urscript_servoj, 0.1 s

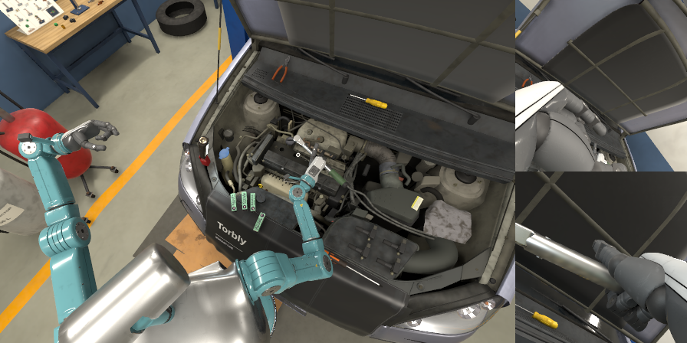R joints -9 36 19 101 -56 -55 95, 407 -672 1074, 47 -75 -48, 10 -49 87, 0, tips 65 96 79, 22 41 59, 5 43 52. L joints 97 1 -2 23 97 -99 27, 532 38 1459, -73 -68 -1, -68 73 0, 25, tips 15 -19 124, 15 -74 125, 6 -43 74. Torso joints 397. Base. Camera -33 -241 2006, 46 -13 -88, -38 -92 -7
servoj([-0.1513, 0.6269, 0.3311, 1.7705, -0.9824, -0.9628, 1.6500]) # right
rq_move(255) # right
set_thumb([0.065, 0.096, 0.079]) # right
set_index([0.022, 0.041, 0.059]) # right
set_middle([0.005, 0.043, 0.052]) # right
servoj([1.7006, 0.0215, -0.0420, 0.4061, 1.6961, -1.7332, 0.4710]) # left
rq_move(189) # left
set_thumb([0.015, -0.019, 0.124]) # left
set_index([0.015, -0.074, 0.125]) # left
set_middle([0.006, -0.043, 0.074]) # left
set_torso([0.397])
set_base([0.000, 0.000, 0.0000])

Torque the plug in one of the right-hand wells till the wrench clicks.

servoj([-0.3186, 0.6580, 0.3669, 1.7909, -1.2509, -0.8787, 1.8583]) # right
set_thumb([0.064, 0.095, 0.080]) # right
set_index([0.022, 0.044, 0.056]) # right
set_middle([0.005, 0.047, 0.052]) # right
servoj([1.7015, 0.0225, -0.0413, 0.4104, 1.6968, -1.7336, 0.4752]) # left
rq_move(188) # left
set_middle([0.006, -0.044, 0.073]) # left
set_torso([0.396])
set_base([0.000, 0.000, -0.0001])
